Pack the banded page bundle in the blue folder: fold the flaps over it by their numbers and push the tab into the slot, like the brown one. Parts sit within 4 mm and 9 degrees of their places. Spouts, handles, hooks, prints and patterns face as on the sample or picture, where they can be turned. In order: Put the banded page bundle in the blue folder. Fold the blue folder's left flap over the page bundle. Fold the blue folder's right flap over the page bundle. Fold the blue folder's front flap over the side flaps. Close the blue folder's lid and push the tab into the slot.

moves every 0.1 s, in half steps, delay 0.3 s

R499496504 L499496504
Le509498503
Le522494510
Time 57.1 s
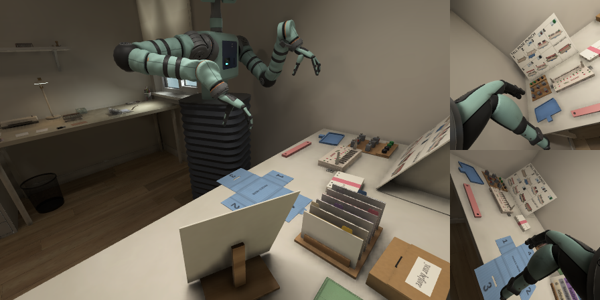C524 R510560431500600500591500458080t513490603i518589604m503590605e418500455 L592527507500600500409500542080t513510603i518411604m503411605e561537566

Le529490515
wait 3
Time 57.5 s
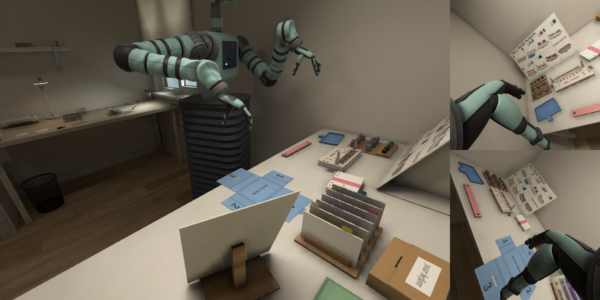C524 R509560432500600500591500458080t513490603i518589604m503590605e418500455 L592527507500600500409500542080t513510603i518411604m503411605e563537567

hold
B502495497
B504486492
B507477487
B510468482
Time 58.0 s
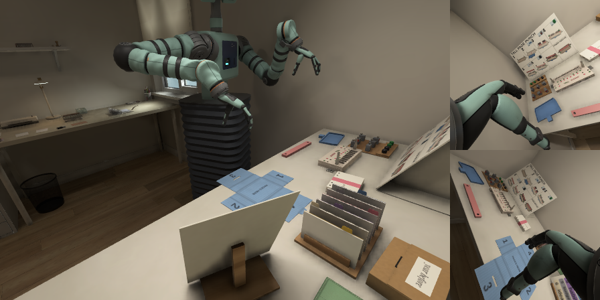C524 R509560432500600500591500458080t513490603i518589604m503590605e418500455 L592527507500600500409500542080t513510603i518411604m503411605e565536568

B513460478
B514453474
B516448470
B517443468
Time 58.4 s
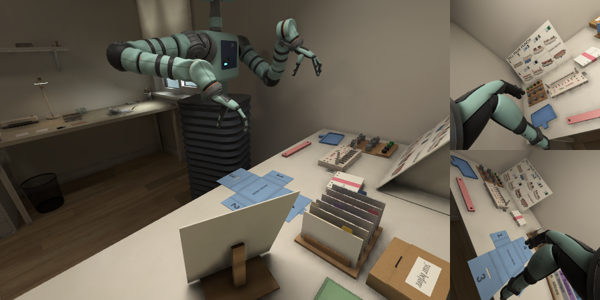C524 R503559422500600500589500454080t513490603i518589604m503590605e412500448 L588527495500600500411500546080t513510603i518411604m503411605e564536555

B518439466
B518437464
B519436464
B519436464
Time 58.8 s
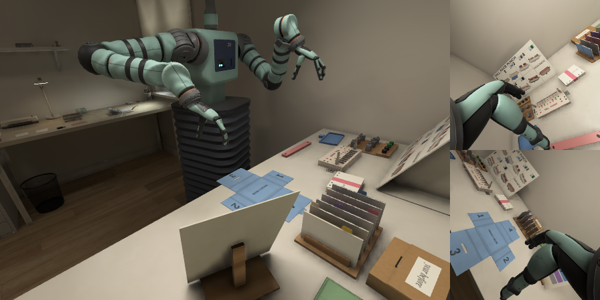C524 R486560397500600500585500447080t513490603i518589604m503590605e398500432 L578527461500600500415500553080t513510603i518411604m503411605e559536525

B518437465
B517441467
B516445469
B515450471
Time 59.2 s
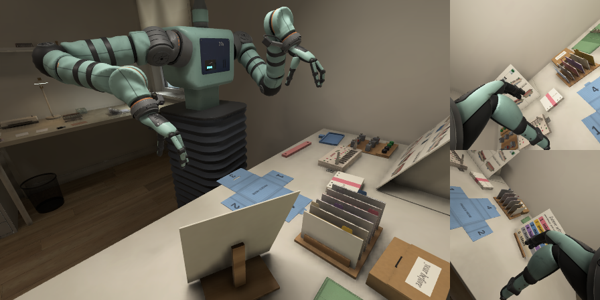C524 R462560369500600500578500438080t513490603i518589604m503590605e378500414 L560527423500600500422500563080t513510603i518411604m503411605e549536489

B513457475
B511464480
B509472485
B506481489
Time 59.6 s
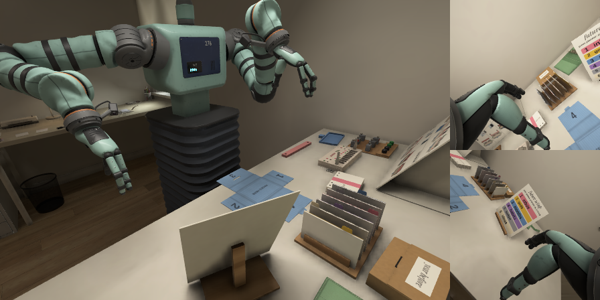C524 R439560347500600500572500430080t513490603i518589604m503590605e360500400 L541527391500600500428500570080t513510603i518411604m503411605e536536458

B503490494
hold
hold
R502496504
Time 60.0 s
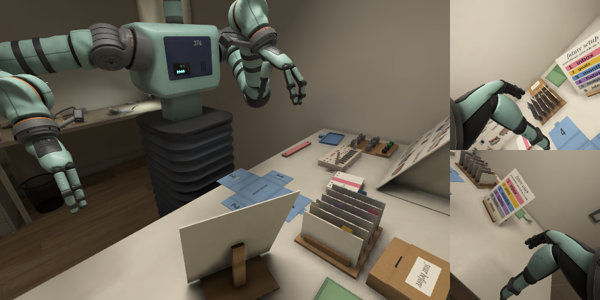C524 R425560337500600501568500427080t513490603i518589604m503590605e350500394 L530527375500600501432500573080t513510603i518411604m503411605e529537443

L498498500
hold
hold
hold
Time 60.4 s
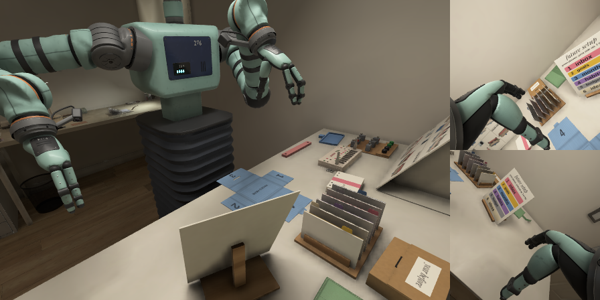C524 R425559337500600500568500427080t513490603i518589604m503590605e349500393 L530527376500600500432500574080t513510603i518411604m503411605e528536442

hold
hold
E508501
E531504
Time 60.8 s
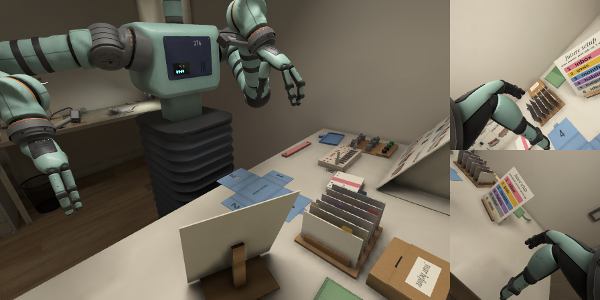C524 R425560336500600500568500427080t513490603i518589604m503590605e349500393 L530527374500600500432500574080t513510603i518411604m503411605e529536442

E563508
E595512
E618515
E626516
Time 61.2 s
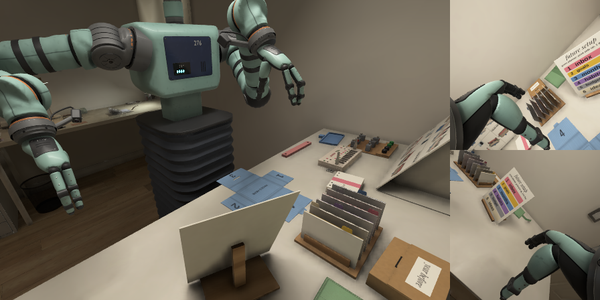C524 R425560337500600500568500427080t513490603i518589604m503590605e349500393 L530527375500600500432500574080t513510603i518411604m503411605e529536442

E617515
E593512
E558508
hold
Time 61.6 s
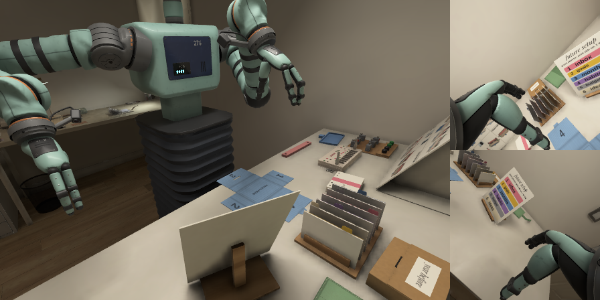C524 R425560337500600500568500427080t513490603i518589604m503590605e349500393 L530527375500600500432500574080t513510603i518411604m503411605e529536442

hold
hold
hold
hold
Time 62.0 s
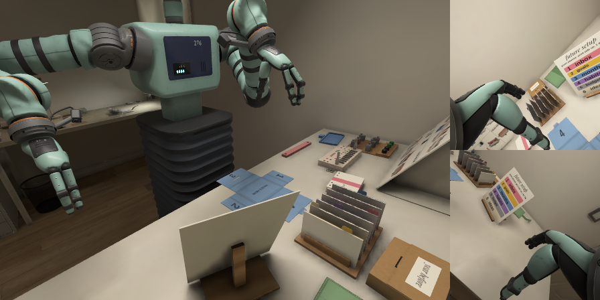C524 R425560337500600500568500427080t513490603i518589604m503590605e349500393 L530527375500600500432500574080t513510603i518411604m503411605e529536442

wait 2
Lt500502499i500497498m500499499
Lt500509496i500490495m500493497
Lt500515492i500486492m500489494
Lt499517488i500482487m500483489
Lt500513489i500488490m500488491
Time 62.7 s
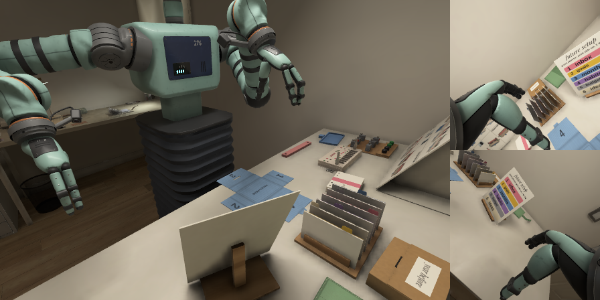C524 R425560337500600500568500427080t513490603i518589604m503590605e349500393 L530527375500600500432500574080t513512603i518410604m503410605e529536442

Li500492493m500491493
Lm500495495
hold
R503496503 L501498504i500501500m500499499
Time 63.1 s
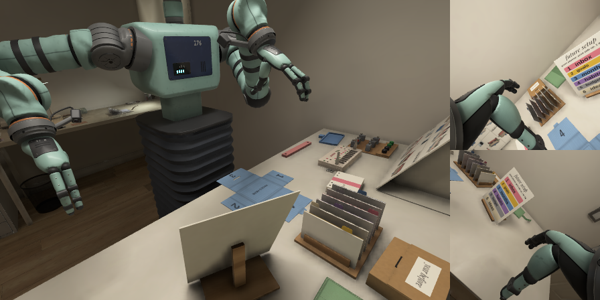C524 R425560337500600500568500427080t513490603i518589604m503590605e349500393 L530527375500600500432500574080t512529591i518392591m503394595e529536442

R518498513500494500500 L520502511e530498510
R538500524500486500500t500501500i500499500m500499500 L544508519500498500500t500499502i500502502m500501502e566496524
R559502534500478500500 L568516529t500499501i500499500m500499500e597490541
R576504543500472500500i500498500m500499500 L586520536500498500500t500499501i500500501m500501501e614482558
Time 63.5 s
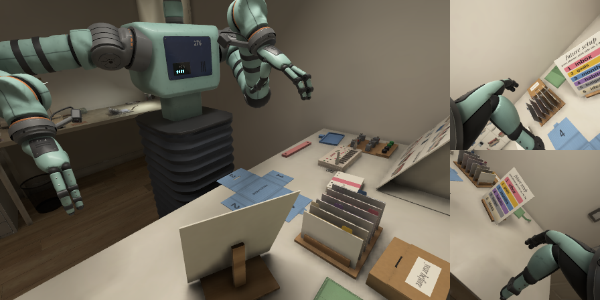C524 R426560337500600500568500427080t513490603i518589604m503590605e349500393 L530527375500600500432500574080t513531589i518391590m503390591e529536442

R587504548500468500500t500501501i500499501m500498500 L596524540499496501500e611476570
R592504553500466500500t500502501i500499501m500497500 L602526543e585490571
R590504554500466497500m500498500e551526438 L602530543500496500500t500496503i500505503m500504503e555506570
R592504553500466497500t500502501i500498501m500498500e554556446 L599536540500496500500t500499500i500502501m500501500e539514568
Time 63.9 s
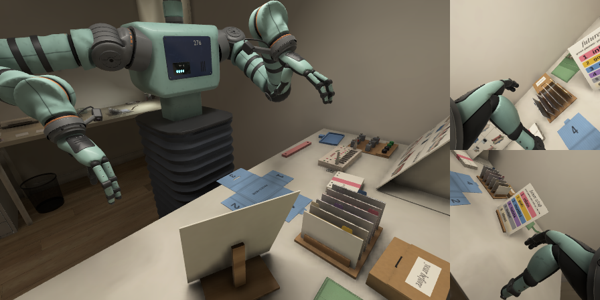C524 R440561344499600500580501441080t513491603i518587604m503589605e353499385 L546532381501600500431500572080t513530590i518391591m503390592e549534451

R592508553501466499500m500499500e561578451 L592548539500496500500t500499501i500503502m500502501
R593512554501464499500t500501500m500498500 L586564536t500497503i500504504m500505504
R593518554501464499500t500501500i500501500m500499500 L573580531500498500500t500497503i500504503m500504504
R592526553501462499500t500501500i500501500 L561592527500496500500t500497503i500505504m500505504
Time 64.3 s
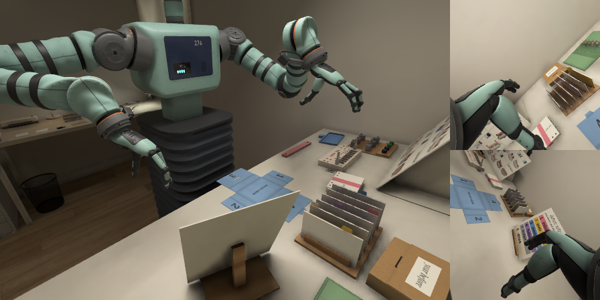C524 R460563355500600499593500463080t513493604i518586605m503586605e364504372 L569540390500600500429500570080t513528591i518394593m503393594e563534467

R580530547501458499500t500502500i500497500m500498500 L548600520t500497502
R569532541500452500500i500501500m500499500 L537604517499498499500i500504503m500504503
R562540537499450499500t500502500i500500499m500498500 L530604516497496500500t500497502m500503502
R558546533500452497500t500503500i500496500m500496500e568544497 L528604514t500497502
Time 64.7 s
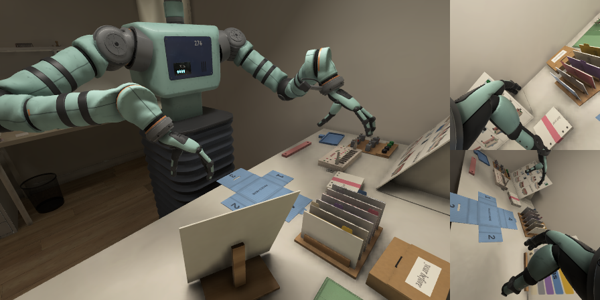C524 R480569366500600500600500491078t513494604i518586605m503585605e382523363 L584560396500600501427499569080t513525595i518398597m503398598e566539481

R548544528501458499500t500501500i500498500m500499500e561538502 L527594513t500497503
R539540526500464500500t500501500i500498500m500498500e555530502 L523580511499498499500t500501500i500502501m500501501
R530530519499472499500t500501500i500499500 L516560507t500501499i500501500
R521520513499480499500 L510540504t500498500i500501500m500501500
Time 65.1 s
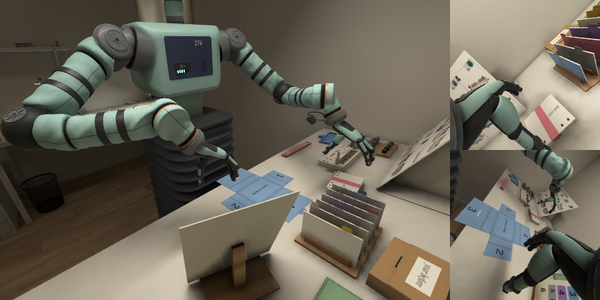C524 R494579374500600500596500528072t513497605i518582605m503582605e398533360 L592583399500600500426500567080t513521597i518402599m503401600e563545488

R508510509500488500500 L504520504t500499500i500501500
Rt500501500i500499500m500499500
R499498501i500498500
hold
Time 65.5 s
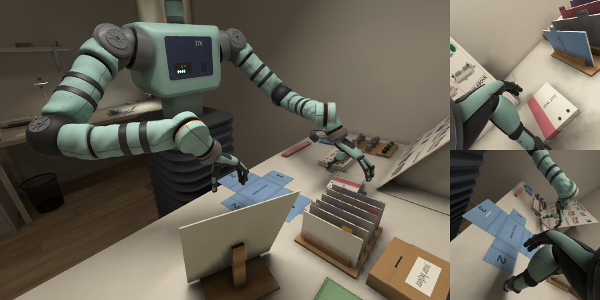C524 R500585377500600500589500546070t513498605i518581605m503581605e408538361 L595596400500600500426500567080t513520598i518403599m503402601e561547489

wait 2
R499496501 L499496501
R497494503 L499494501
hold
R499496501
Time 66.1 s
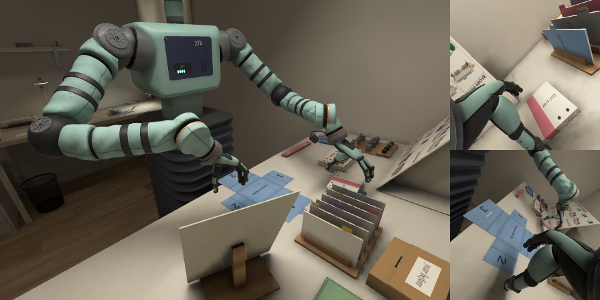C524 R500586378500600500588500547067t513499605i518579605m504580605e408538361 L595596400500600500426500567080t513520598i518404600m503402600e561547489

hold
hold
L496510499t500499500m500501501
L494524494501498501500t500497502i500499500m500500501
L496526496t500492504i500504502m500503501
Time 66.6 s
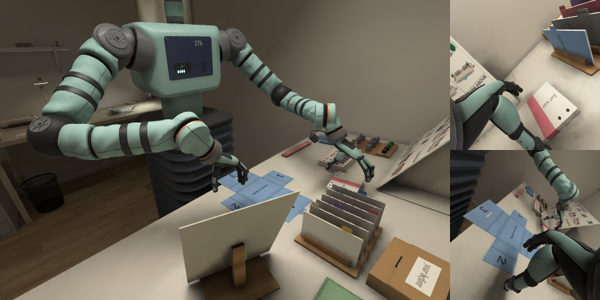C524 R500585378500600500589500547067t513499605i518579605m504580605e408538361 L595596400500600500426500567080t513520598i518404600m503402600e561547489

L499524499t500497502i500503502m500503502
L499520501i501500500m500501500
L500512503t500495501i500503501m500503501
L500504503t500500501i500499500m500499500
